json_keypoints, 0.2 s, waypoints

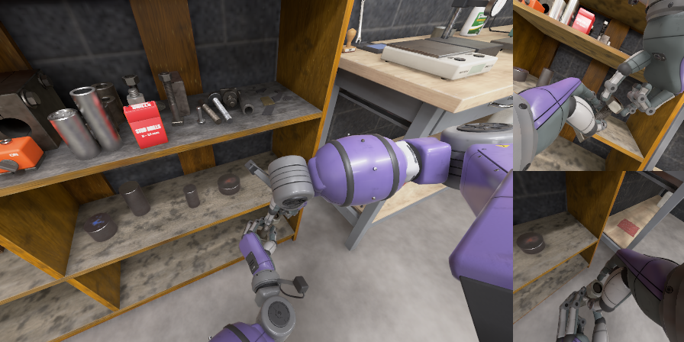R 452 -284 627, 17 29 -94, 21 -95 -25, 27, tips 15 18 124, 15 76 126, 7 44 74, -10 40 66. L 460 -267 585, 48 -81 -33, -86 -37 -35, 12, tips 15 -32 124, 23 -59 125, 5 -59 125, -10 -43 56. Head -36 42. Camera 215 -49 1084, 60 -44 -67, -59 -81 0
{"right": {"points": [431.7, -318.3, 740.7, 447.2, -261.9, 633.3, 456.8, -306.1, 621.7], "thumb": [14.6, 18.0, 124.3], "index": [14.7, 75.6, 125.7], "middle": [6.6, 43.8, 73.7], "ring": [-10.3, 40.1, 66.0]}, "left": {"points": [402.8, -169.1, 624.4, 446.6, -272.5, 579.2, 474.1, -260.7, 590.2], "thumb": [15.4, -32.5, 123.7], "index": [22.7, -59.5, 125.0], "middle": [5.5, -59.2, 124.7], "ring": [-9.8, -43.2, 56.0]}, "head": [-0.632, 0.735]}

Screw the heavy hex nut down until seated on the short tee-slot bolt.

{"right": {"points": [431.9, -318.3, 741.0, 448.0, -264.9, 632.8, 456.3, -303.1, 622.7], "thumb": [14.6, 22.0, 124.3], "index": [14.7, 68.6, 125.8], "middle": [6.6, 43.8, 73.8], "ring": [-10.2, 40.0, 65.4]}, "left": {"points": [402.6, -169.0, 625.1, 451.6, -270.1, 582.0, 468.8, -262.8, 588.9], "thumb": [19.8, -57.5, 113.6], "index": [21.2, -47.4, 120.4], "middle": [5.2, -48.6, 119.8]}}
